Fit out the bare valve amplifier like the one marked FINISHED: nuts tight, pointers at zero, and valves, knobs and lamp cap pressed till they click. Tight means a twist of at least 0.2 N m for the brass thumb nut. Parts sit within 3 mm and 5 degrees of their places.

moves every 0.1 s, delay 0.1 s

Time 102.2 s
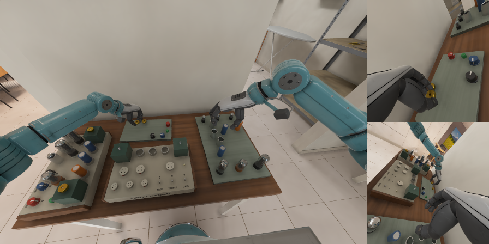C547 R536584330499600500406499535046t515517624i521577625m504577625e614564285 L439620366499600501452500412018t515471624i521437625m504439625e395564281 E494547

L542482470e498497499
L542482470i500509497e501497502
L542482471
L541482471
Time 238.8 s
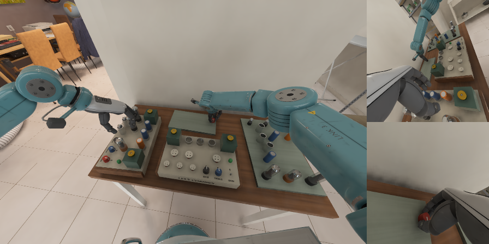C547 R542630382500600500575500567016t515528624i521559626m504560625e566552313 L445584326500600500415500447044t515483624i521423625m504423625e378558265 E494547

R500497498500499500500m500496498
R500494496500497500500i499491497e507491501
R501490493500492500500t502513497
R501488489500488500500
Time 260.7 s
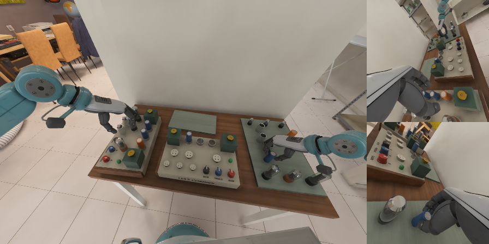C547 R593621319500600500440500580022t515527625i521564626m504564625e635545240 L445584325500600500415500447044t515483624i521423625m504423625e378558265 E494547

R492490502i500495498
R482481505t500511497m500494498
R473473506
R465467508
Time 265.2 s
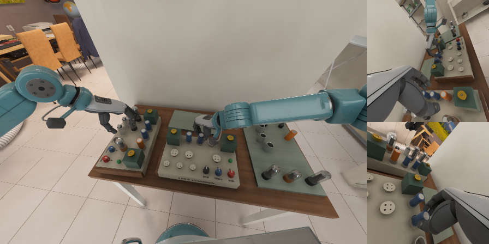C547 R519609336500600503440498580024t516527625i521568625m504566626e602540301 L445584326500600500415500447044t515483624i521423625m504423625e378558265 E494547

R524476503
R537483504i500503500e528488475
R548490505499501500500t500499500e532492468
R552495506499502500500
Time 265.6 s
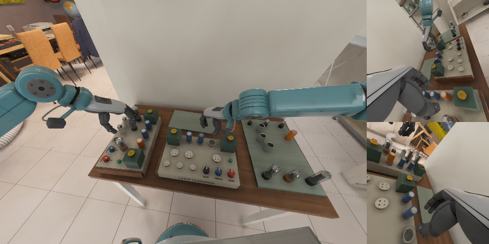C547 R528600337500600503440498580040t515519625i521575625m504574626e611534294 L445584325500600500415500447044t515483624i521423625m504423625e378558265 E494547

R554499506
R554502506
R554505507500501500500
R554507506499502500500
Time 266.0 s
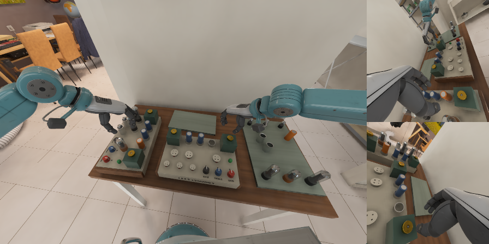C547 R550599340500600502442498581040t515519625i521574625m504575626e623536279 L445585326500600500415500447044t515483624i521423625m504423625e378558265 E494547

R554509505
R553509506500501499500
R553510506500501499500
R554510506
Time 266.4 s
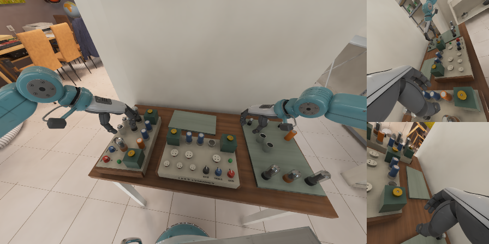C547 R573602342500600501443499582040t515519625i521574625m504575626e630539266 L445585326500600500415500447044t515483624i521423625m504423625e378558265 E494547

R554510506500501500500
R553510506
R553510506500501499500
R554509506499502499500
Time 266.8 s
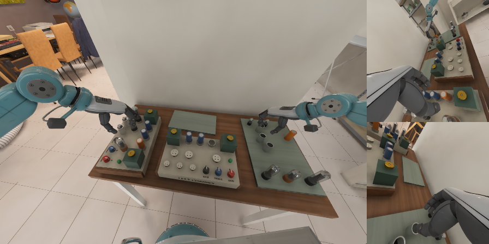C547 R595607345499600501445499583040t515519625i521574625m504575626e632541260 L445585326500600500415500447044t515483624i521423625m504423625e378558265 E494547

R554509506
R553510506
R551510506500501499500
R547508506e496500516
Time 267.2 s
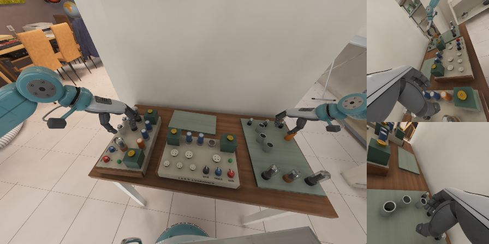C547 R621611348499600500446500584040t515519625i521574625m504575626e631542262 L445585326500600500415500447044t515483624i521423625m504423625e378558265 E494547

R536506504
R524503504
R511503501
R504501500500501500500
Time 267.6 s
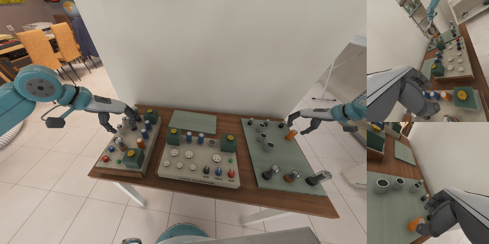C547 R633613349500600500447500585040t515519625i521574625m504575626e630542266 L445584325500600500415500447044t515483624i521423625m504423625e378558264 E494547

hold
hold
hold
R499504500
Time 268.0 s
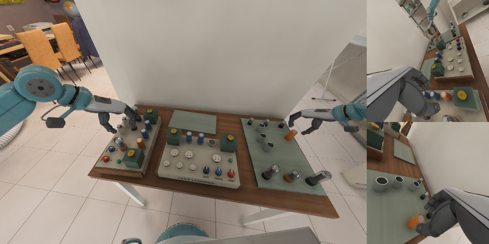C547 R634613349500600500447500585040t515519625i521574625m504575626e630542266 L445584325500600500415500447044t515483624i521423625m504423625e378558265 E494547

R499508500500500499500t500505500i500497500m500496500
R500514500t500507500i500495500m500494500
R500518499t500507500i500495500
R500515499t500506500i500495500m500494500
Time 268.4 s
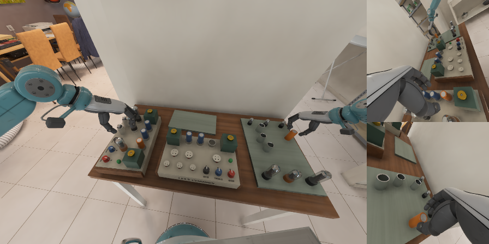C547 R634617349501600500447500585031t515524625i521571625m504571626e629543267 L445584325500600500415500447044t515483624i521423625m504423625e378558265 E494547

R500509500t500506500i500495500m500494500
R500504500t500506500i500495500m500494500
Rt500501500i500494500m500494500
Rt500505498i500498499m500499499
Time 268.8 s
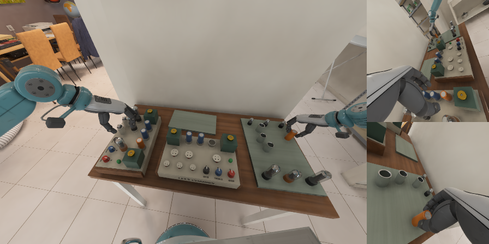C547 R634621349501600500447500585022t515529625i521566626m504565626e629544269 L445584325500600500415500447044t515483624i521423625m504423625e378558265 E494547

Rt500510497i500496499m500498499
Rt501516495i500494498m500497498
R500500500t501515496i500492498m501495498
R498496500i500491497
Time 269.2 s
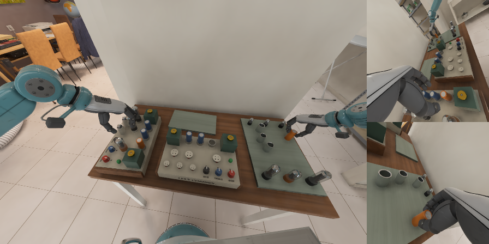C547 R634621349501600500447500585020t515530624i521565626m504565626e629544269 L445584325500600500415500447044t515483624i521423625m504423625e378558265 E494547

R494491500
R484484498
R473479496i499492498m500494498
R461475495
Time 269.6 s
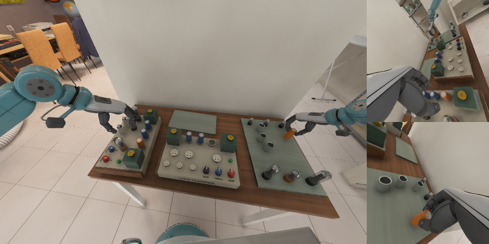C547 R630616348501600500447500585019t515530624i522565625m504565626e630543266 L445584325500600500415500447044t515483624i521423625m504423625e378558264 E494547

R453475494
R449476493
R448477492
R447479492
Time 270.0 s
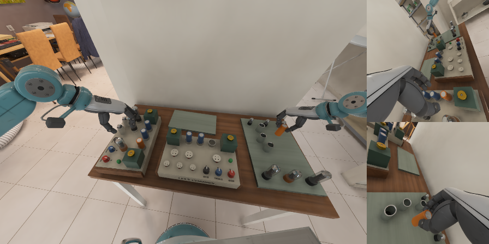C547 R610606346501600500447500585019t515530624i521565625m504565626e632541258 L445584325500600500415500447044t515483624i521423625m504423625e378558265 E494547

R446482493
R446484493
R446484493
R446484492e496492516
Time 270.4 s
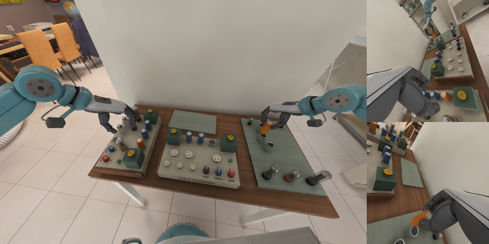C547 R585597342501600500448500585019t515530624i521565625m504565626e632540259 L445584325499600500415500447044t515483624i521423625m504423625e378558265 E494547

R445484492e494488522
R445484492e491486525
R445485492
R445488493
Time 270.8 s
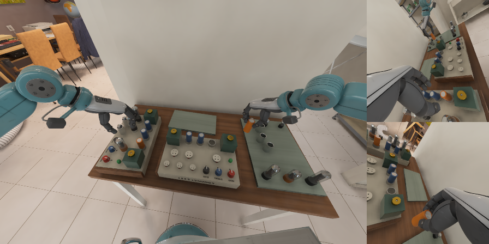C547 R565592339501600500448501585019t515530624i521565625m504565626e629536266 L445584325499600500415500447044t515483624i521423625m504423625e378558265 E494547

R446493493
R448504493
R453515493500500501500
R462528494e476503531
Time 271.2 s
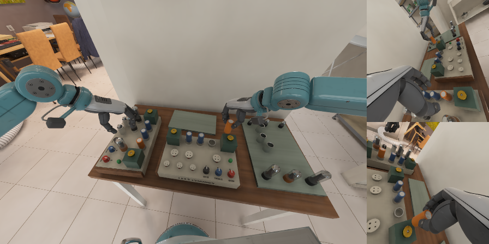C547 R543591336501600500447501585019t515530624i521565625m504565626e621531281 L445584325499600500415500447044t515483624i521423625m504423625e378558265 E494547

R472536496
R483533497
R491523498
R497511499
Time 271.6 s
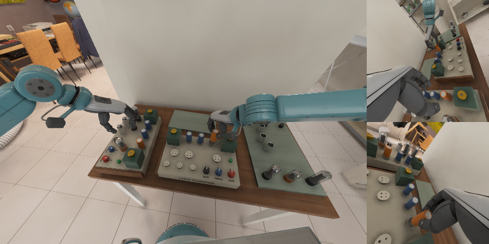C547 R532604334501600500448500585019t515530624i521565625m504565626e613535292 L445584325499600500415500447044t515483624i521423625m504423625e378558264 E494547

hold
R500500500
R500500500
hold
Rt502513496
R500501499
R501503499501500500500
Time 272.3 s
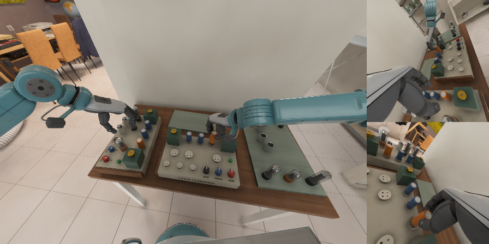C547 R531606334500600500448500585019t515530624i521565625m504565626e612536293 L445584325500600500415500447044t515483624i521423625m504423625e378558265 E494547

R501506499
R500507499501500500500
R500507499
R500507500
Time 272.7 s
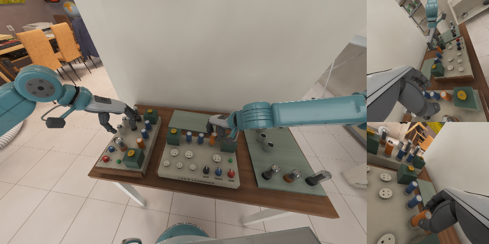C547 R532608334500600501448499585019t516530624i521565625m504565626e612538293 L445584325500600500415500447044t515483624i521423625m504423625e378558265 E494547

R500507500
R500506500
R500504500
R500503500
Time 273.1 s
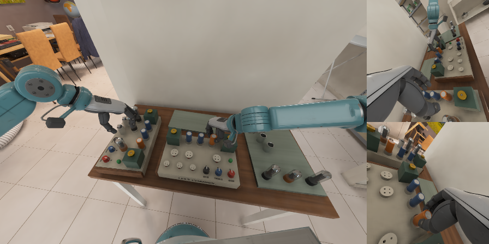C547 R532611334500600501448499585019t516530624i521565625m504565626e612540293 L445584325500600500415500447044t515483624i521423625m504423625e378558265 E494547

R500501500
hold
hold
R500501500t500507499i499496499m500497499
R499502500t499500500i500499500m500499500
